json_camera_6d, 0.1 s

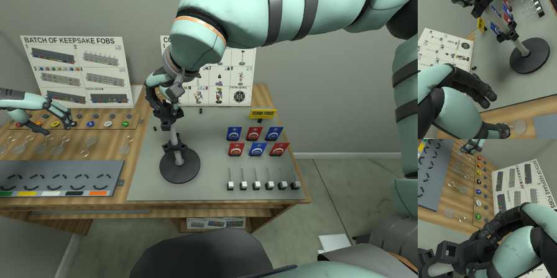R -102 -73 388, -1 61 80, -87 -39 29, 30, tips 12 18 104, 20 60 105, 5 61 105. L -372 -27 395, -1 61 79, -86 40 -32, 31, tips 13 -18 105, 20 -61 106, 6 -61 106. Base. Head -10 48. Camera 552, 2 -61 -79
{"right": {"position": [-0.102, -0.073, 0.388], "rotation": [-0.486, 0.692, -0.534, -0.874, -0.393, 0.287], "gripper": 0.030, "thumb": [0.012, 0.018, 0.104], "index": [0.020, 0.060, 0.105], "middle": [0.005, 0.061, 0.105]}, "left": {"position": [-0.372, -0.027, 0.395], "rotation": [0.511, 0.683, -0.522, -0.860, 0.396, -0.323], "gripper": 0.031, "thumb": [0.013, -0.018, 0.105], "index": [0.020, -0.061, 0.106], "middle": [0.006, -0.061, 0.106]}, "base": [0.000, 0.000, 0.000], "head": [-0.181, 0.837]}

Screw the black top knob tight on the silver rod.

{"right": {"position": [-0.102, -0.073, 0.388], "rotation": [-0.487, 0.691, -0.534, -0.873, -0.393, 0.288], "gripper": 0.023, "thumb": [0.012, 0.022, 0.104], "index": [0.020, 0.057, 0.105], "middle": [0.006, 0.057, 0.105]}, "left": {"position": [-0.372, -0.027, 0.395], "rotation": [0.511, 0.683, -0.522, -0.860, 0.395, -0.324], "gripper": 0.031, "thumb": [0.013, -0.018, 0.105], "index": [0.020, -0.061, 0.106], "middle": [0.006, -0.061, 0.106]}, "base": [0.000, 0.000, 0.000], "head": [-0.180, 0.837]}
